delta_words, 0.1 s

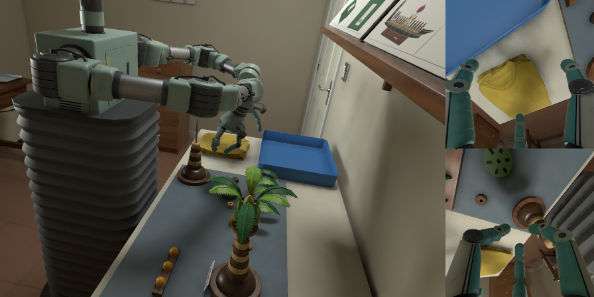R 38 494 1041, -33 94 6, -93 -33 16, 37, tips 0 -27 146, 22 13 146, -23 13 146. L 136 509 1267, 0 100 0, -18 0 -98, 142, tips 0 82 147, 71 -41 147, -71 -41 147. Base. Camera 648, 4 43 90, 100 -10 0

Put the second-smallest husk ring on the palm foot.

R right 44 down 53 away 1 tipnear 2 tipright 12 close 7t500503499i498499500m502499500 L right 0 tipaway 0 B500500500
